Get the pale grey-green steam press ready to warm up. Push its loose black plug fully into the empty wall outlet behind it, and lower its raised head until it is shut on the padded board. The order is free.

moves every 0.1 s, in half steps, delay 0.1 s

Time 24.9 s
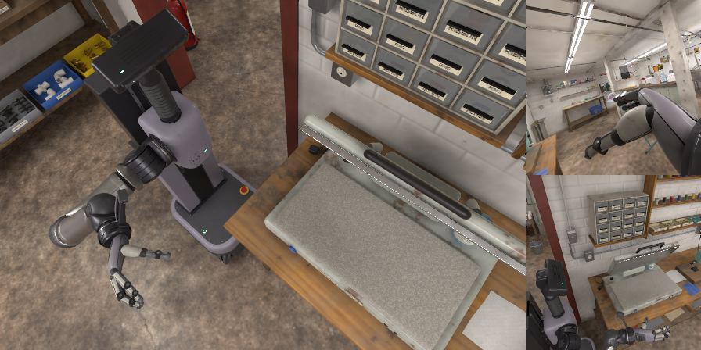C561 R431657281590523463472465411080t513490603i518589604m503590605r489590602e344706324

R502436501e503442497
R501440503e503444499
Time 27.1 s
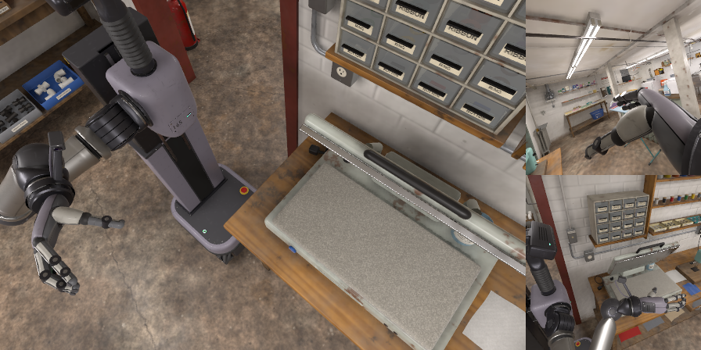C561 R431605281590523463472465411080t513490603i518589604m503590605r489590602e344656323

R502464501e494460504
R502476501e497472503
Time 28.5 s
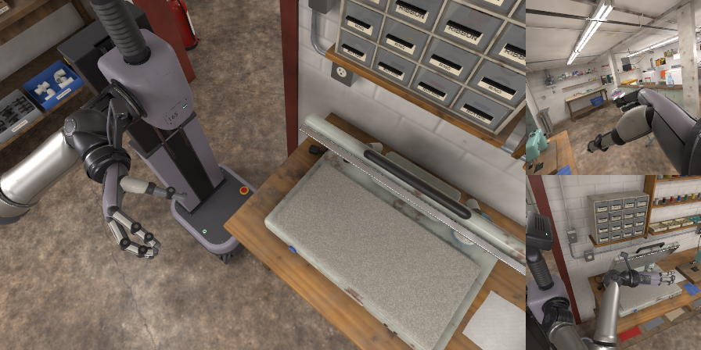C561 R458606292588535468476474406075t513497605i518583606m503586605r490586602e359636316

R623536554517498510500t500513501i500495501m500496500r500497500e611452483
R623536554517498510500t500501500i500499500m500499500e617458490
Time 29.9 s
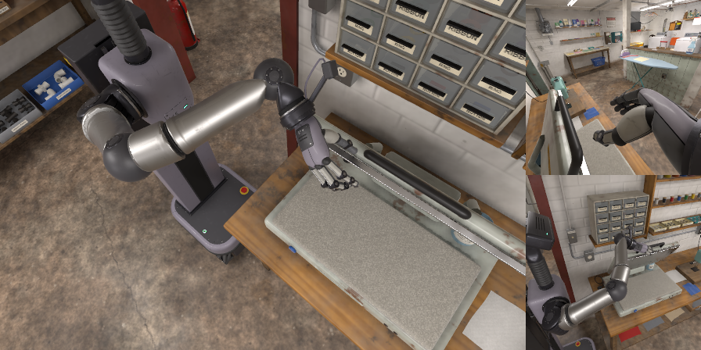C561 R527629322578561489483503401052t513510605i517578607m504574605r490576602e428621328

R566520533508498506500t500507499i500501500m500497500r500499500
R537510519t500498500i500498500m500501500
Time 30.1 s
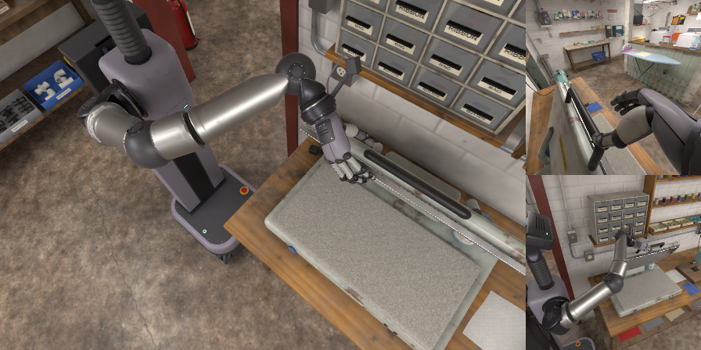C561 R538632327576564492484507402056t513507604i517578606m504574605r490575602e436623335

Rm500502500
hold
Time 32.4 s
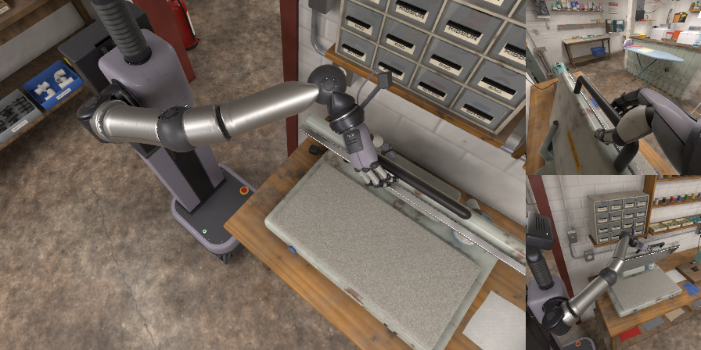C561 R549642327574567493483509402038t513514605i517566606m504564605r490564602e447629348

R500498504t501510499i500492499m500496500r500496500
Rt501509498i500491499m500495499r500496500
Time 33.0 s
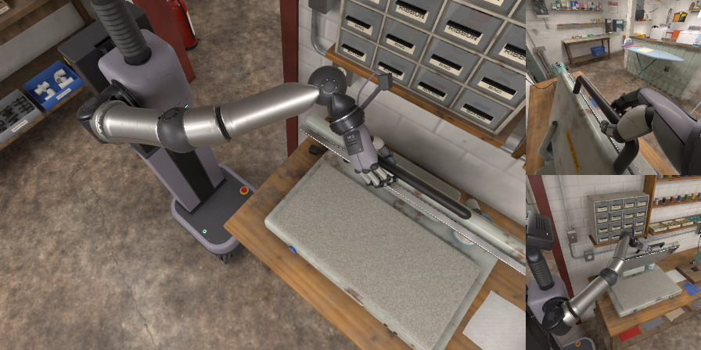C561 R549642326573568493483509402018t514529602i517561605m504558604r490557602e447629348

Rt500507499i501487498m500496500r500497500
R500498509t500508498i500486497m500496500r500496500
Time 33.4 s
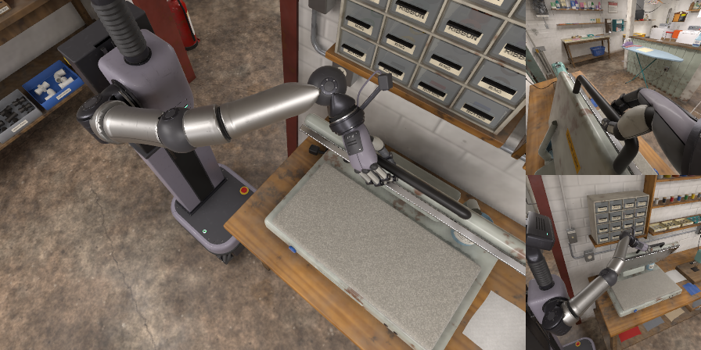C561 R549642326573568493483509402012t514532602i517560606m504554604r490553602e447629348

R469528472500498504500t500511496m500496499r500497500
R454544452501500507500t499512495
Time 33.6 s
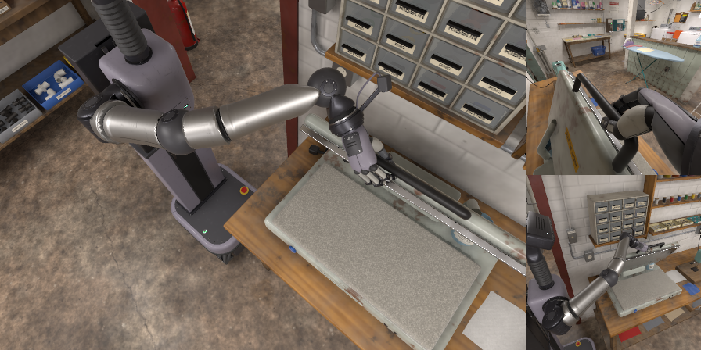C561 R549643326573568494483509402007t515533602i517555605m504552603r490552602e447629346

R439562437502500510500t498513495i500489497m500497500r500498500
R433576430502500510500t498514494i500488496m500497499r500498500
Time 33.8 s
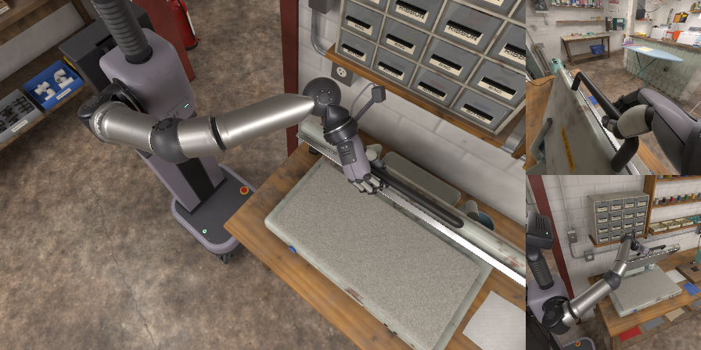C561 R545648322571570494483509402002t517535601i517552604m504549603r490550602e444630341

R431586429502498510500i500488496e441534418
R435592431501498512500i500487496m500498500r500498500e441542427
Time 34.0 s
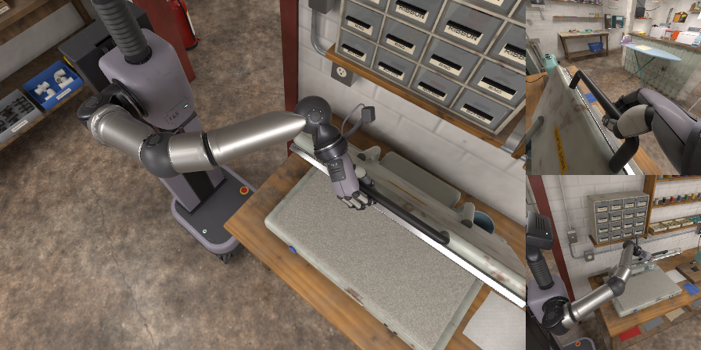C561 R539655316569572494483509402000t516537600i517551605m504547603r490549602e440631334

R438598434501498512500t497512495m500498500
R442602438501498512500
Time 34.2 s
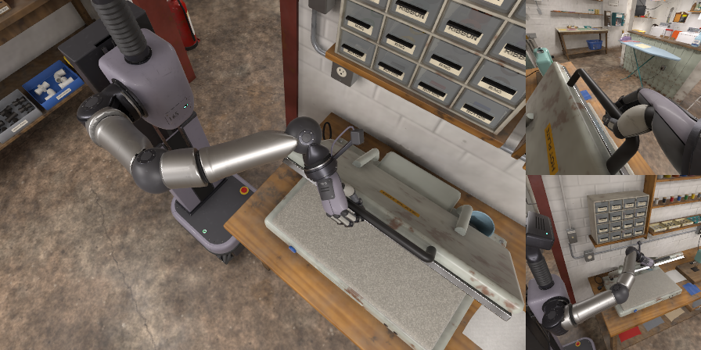C561 R535661312567574495483509402000t516537600i516551604m504547602r490548602e435635328

R446606444502498510500
R451608449502498510500t497513495i501487496m500499500r500498500
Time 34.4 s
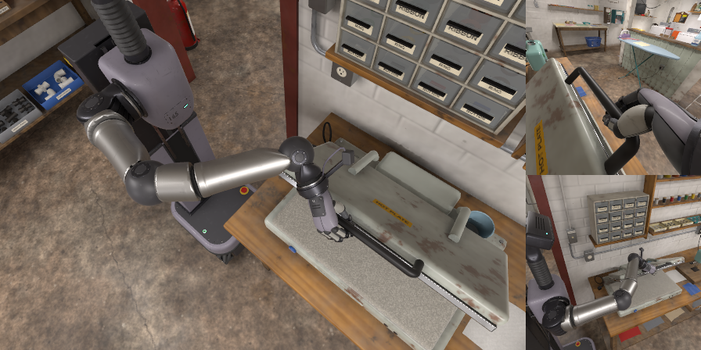C561 R529672305564577495483509402000t516538600i516550604m504545602r490547602e431638323

R455612455501498512500
R459614459501498512500
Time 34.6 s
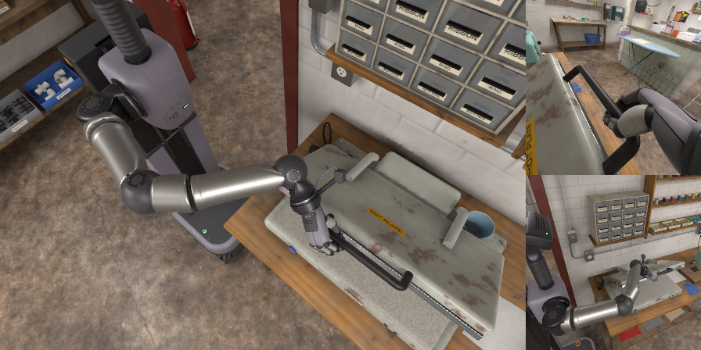C561 R525681301562578496483509402000t516538601i517550605m504545602r490546602e427642320

R466618464501498512500
R470620469501498512500t497510495e487554490
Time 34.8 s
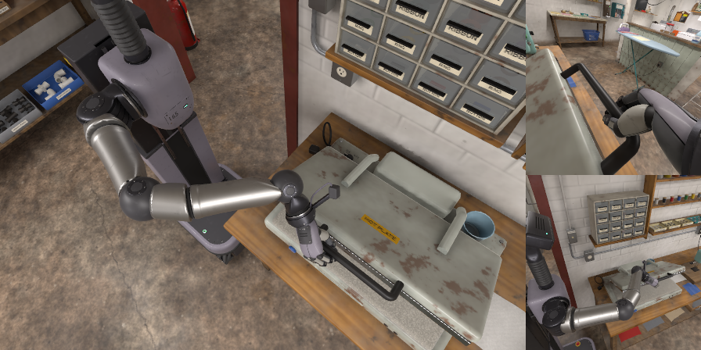C561 R522691298559581497482509402000t516538601i517550605m504545603r490545602e425646318

R474622475501496512500t496509496i500489496e495560496
R479624479501496512500i500490496
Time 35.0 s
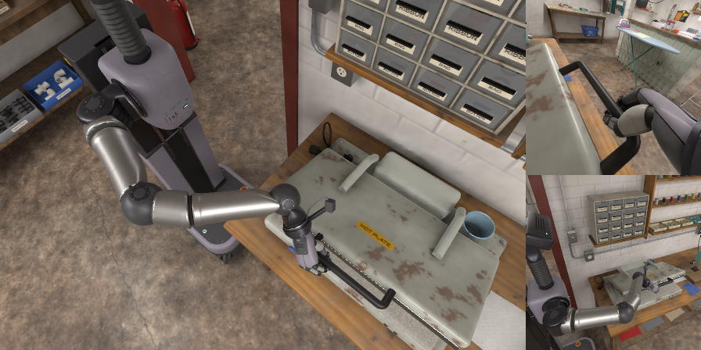C561 R519702295556583497482509402000t516539601i518549605m504545603r490545602e424650317

R485622484502496510500t496508497i500491497
R489618491500498509500m500501500
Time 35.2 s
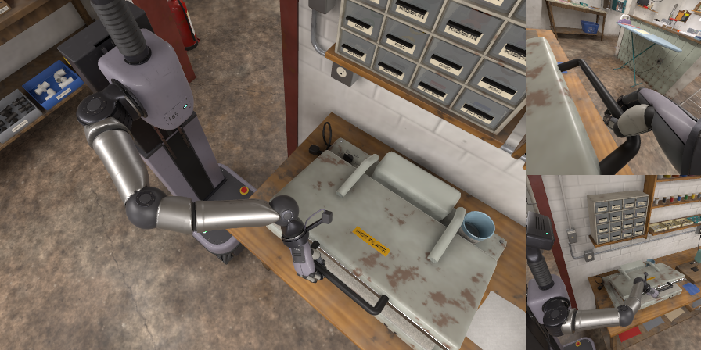C561 R517712293553584498482509402000t515538601i518548604m504545603r490545602e424655317

R494602495500498509500
R498584499t498507497i499493498
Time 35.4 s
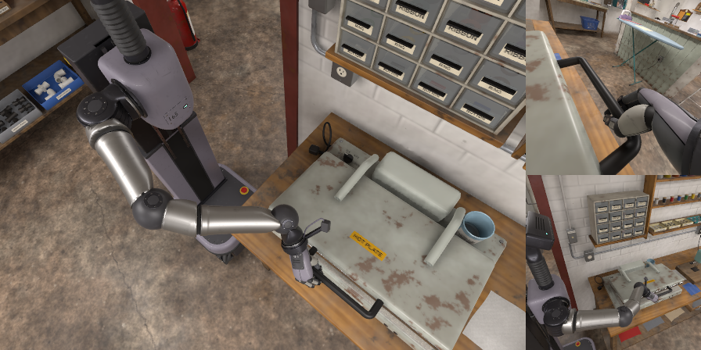C561 R516723292551586498482509402000t514539601i518548604m504545603r490545602e426660318

R499564502500498504500m500501501
R501548503t498505498
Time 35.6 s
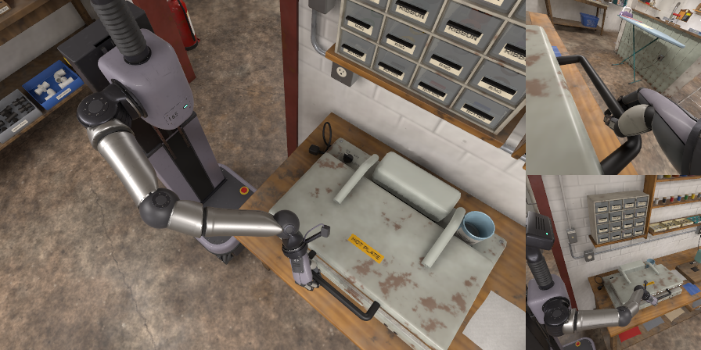C561 R516730291550587499482509402000t514539601i517548604m504545603r490545602e427664320

R500538504499498502500t498506497i500491497m500499500r500499500
R500532504499498502500t498506498
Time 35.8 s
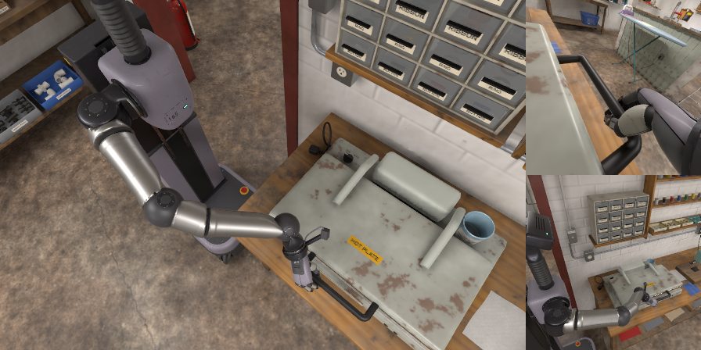C561 R516734291549587499482509402000t514539601i517548605m504546603r490545602e429666322

R500522504t498505498i500492498m500499500
hold
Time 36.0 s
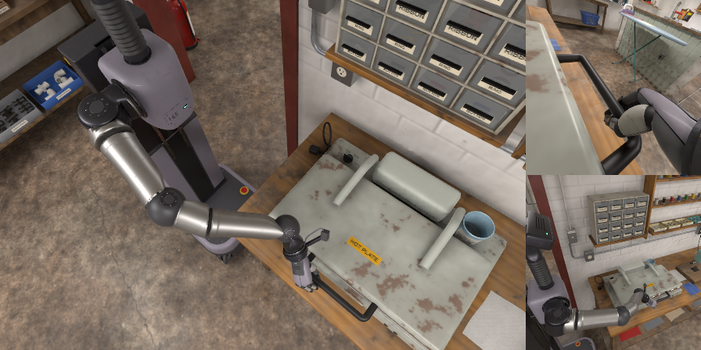C561 R516736291549587499482509402000t514539601i517548604m504545603r490545602e429668323

Ri500493498r500499500
Rt499503499i500494498
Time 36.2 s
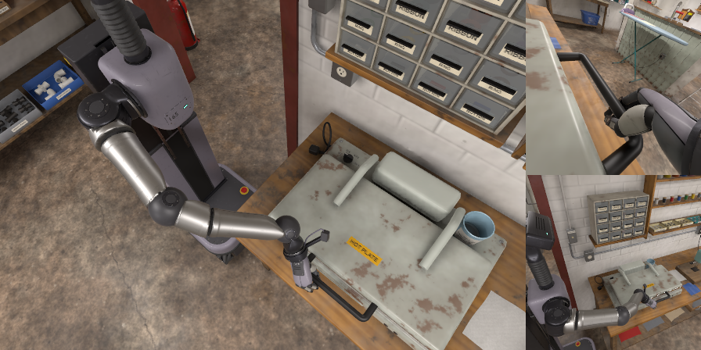C561 R516738292548588499483509402000t513539601i517547605m504545603r490544602e430668323

Rt499501500i500495498
Rt499500501i500496499m500500501
Ri500498499
Rt500501499i500501500m500500499
Rt500500499i500501500m500502499r500502500
Rt500498499i500503500m500503499r500504500
Rt500496500i500503500m500505500r500505500
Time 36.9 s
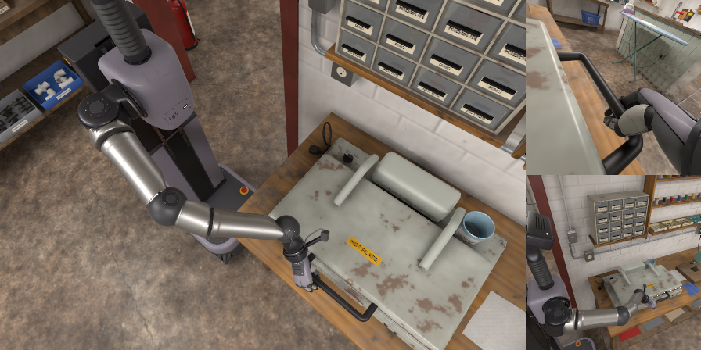C561 R516738292548588499483509402000t513538601i517549605m504546603r490544602e430668323

Rt500490501i500508500m500509501r500508500
Rt500483503i500515500m500514502r500517500
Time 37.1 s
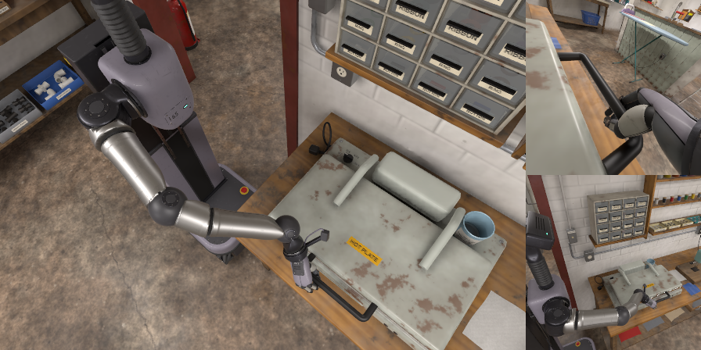C561 R516738292548588499483509402000t513536601i517550605m504548603r490547602e430668323

Rt500483503i500512501m500512502
Rt500487502i500507500m500508501r500511500
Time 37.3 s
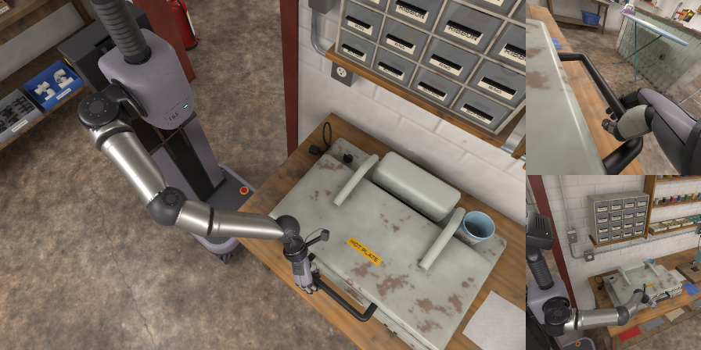C561 R516738292548588499483509402014t513529602i517557605m504555604r490553602e430668323

hold
Rt500496500m500502500
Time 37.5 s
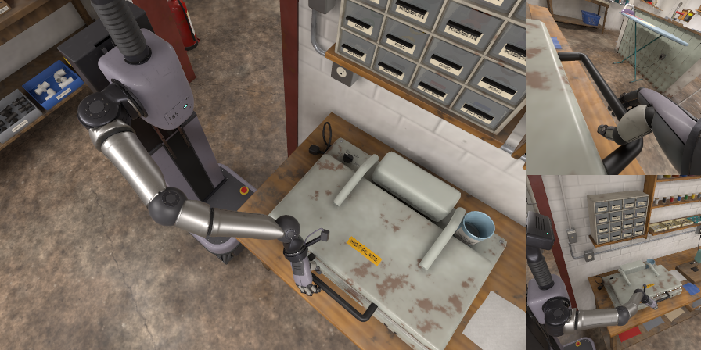C561 R516738292548588499483509402031t512519604i517564605m504562605r490563602e430668323

hold
hold
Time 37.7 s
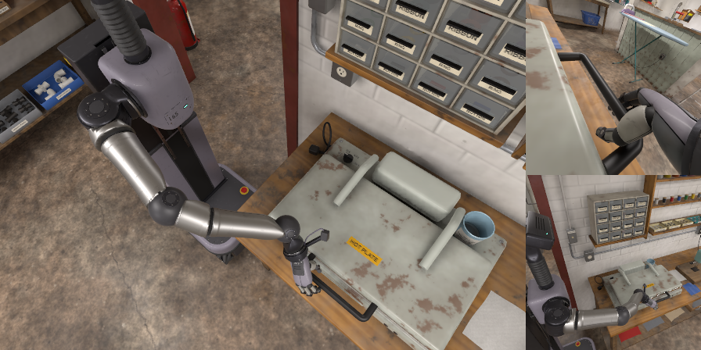C561 R516738292548588499483508402035t512516604i517564605m504563605r490564602e430668323

hold
R497486503t500498500i500501500m500502500r500502500
R492466503
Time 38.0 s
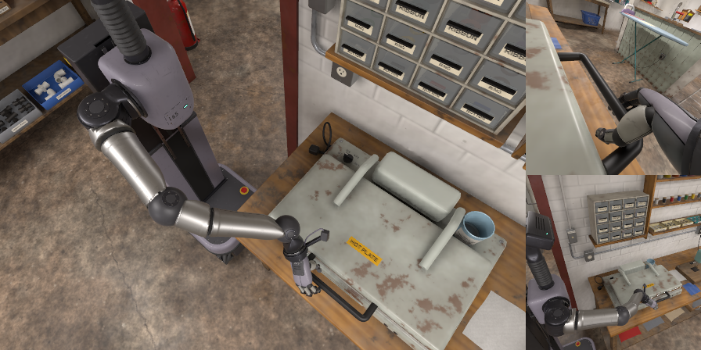C561 R516738292548588499483509402036t512515604i517564605m504564605r490564602e430668323

R486436502t500495500i500505500m500505500r500505500
R478406505502500501500e459450464
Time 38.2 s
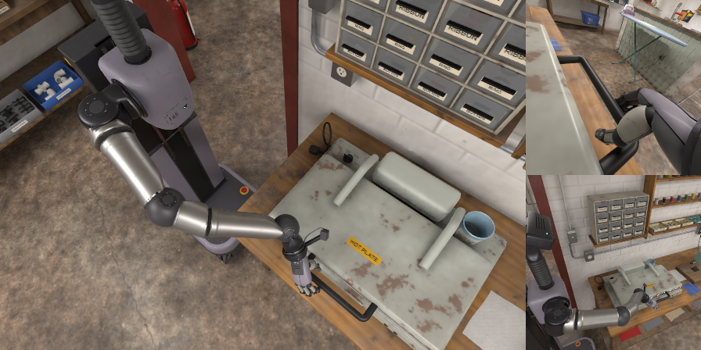C561 R516736292548588499483508402037t512514604i517564605m503565605r490565602e429667322

R473388516504508500500t500494500i500506500m500505500r500505500
R472388533512520499500
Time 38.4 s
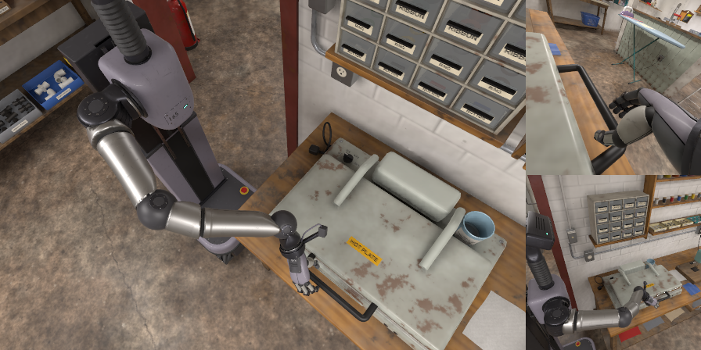C561 R514727292548588499483509402044t512511604i517568605m503568605r490569602e426663319

R477410560520538496500
R486442588531558494500r500501500
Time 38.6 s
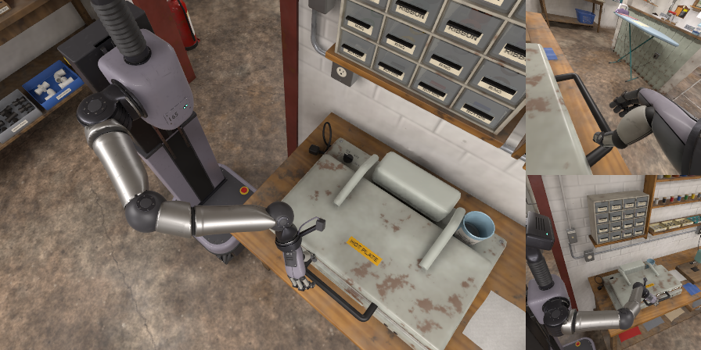C561 R511718294549587499477512404049t512508604i517571605m503571605r490571602e423658317

R493470611538572493500m500501500r500501500
R496486624541580492500
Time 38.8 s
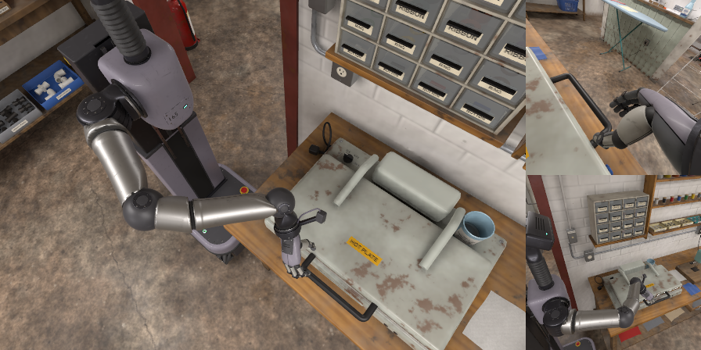C561 R510713302551586499461522411050t512508604i517571605m503571605r490571602e423655316

R497492626540584494500
R498494629540584494500e550522539
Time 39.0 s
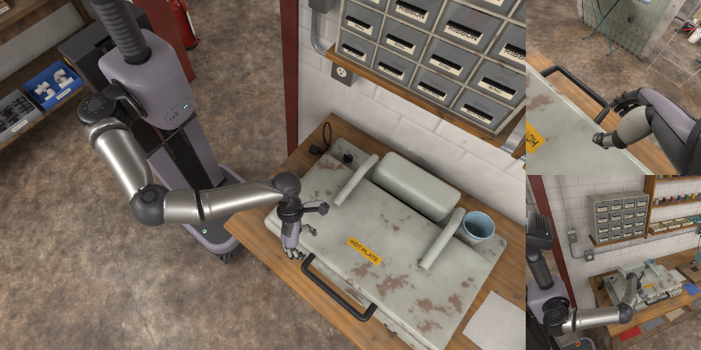C561 R510712312552585497442533425051t512508604i517571605m503571605r490572602e427655319

R498494629540586494500e551526541
R501494628538586493500e545528541
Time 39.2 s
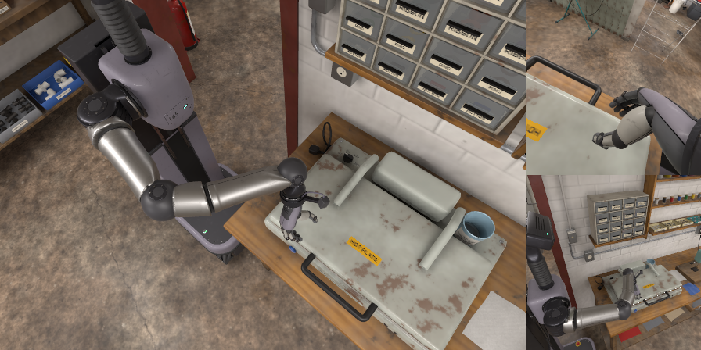C561 R509711322553585494427542446051t512507604i517571605m503571605r490572602e431657322

R501496628537588495500e542530543
R501496626536588494500
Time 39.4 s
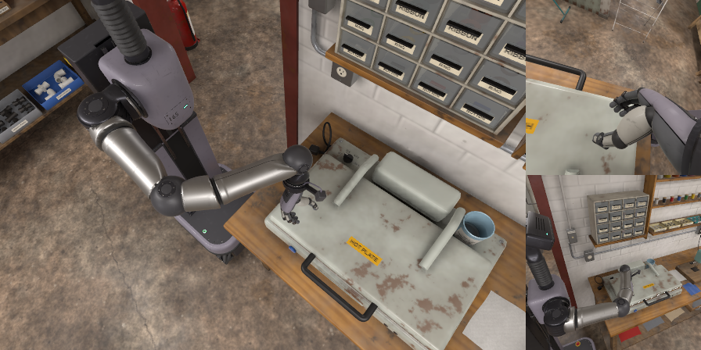C561 R509711333552584490417548471051t512507604i517571605m503571605r490572602e435659325

R501496626533588495500
R502496624530588496500
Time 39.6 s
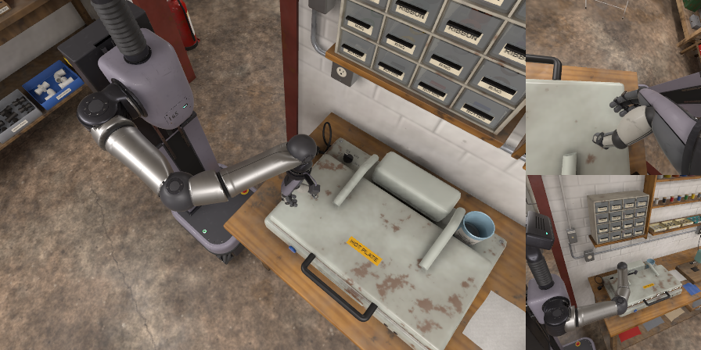C561 R509711341551585487414550492051t512507604i517571605m503571605r490572602e438661329

R503498622530588496500
R504498621530588496500
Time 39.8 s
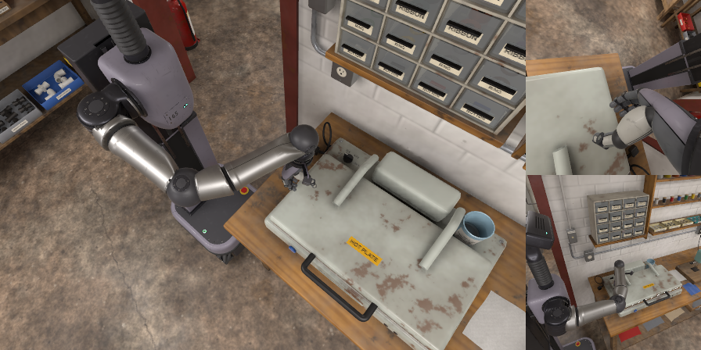C561 R510710354547586480418551525051t512507604i517571605m503571605r490572602e441664332

R505498619528590495500
R505500619528590497500
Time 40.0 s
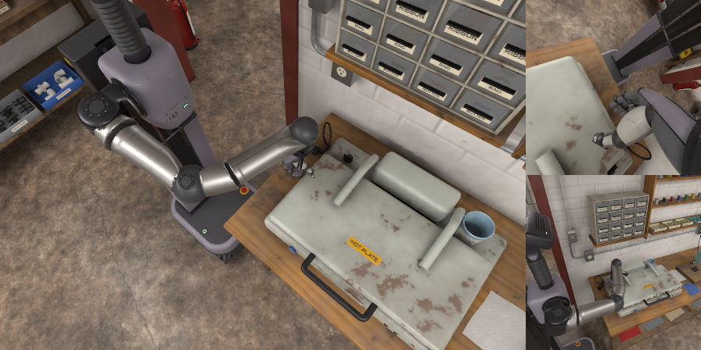C561 R510710361544587477425549544051t512507604i517571605m503571605r490572602e443666335

R507500620526590496500
R507500618525590498500
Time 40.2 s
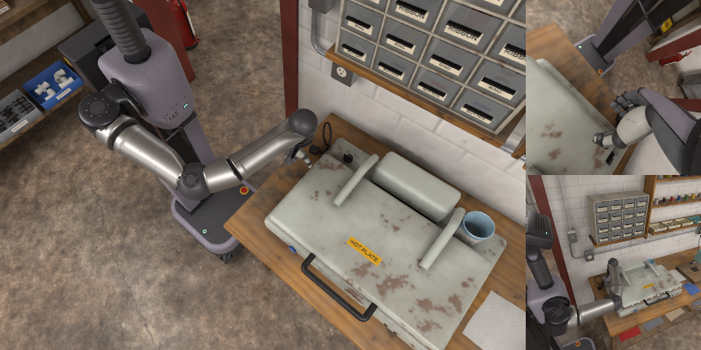C561 R510711374536589472445544571051t512507604i517571605m503571605r490572602e444669338

R508500616523592497500e512536536
R509502614523592497500
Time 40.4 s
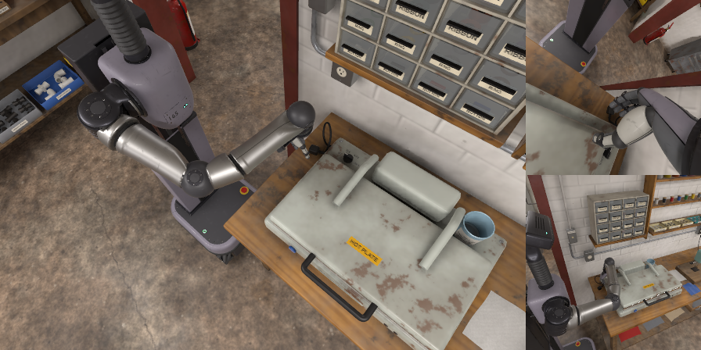C561 R511711383529591470466539585051t512507604i517571605m503571605r490572602e445671341

R509504610521590498500
R510504603519584498500
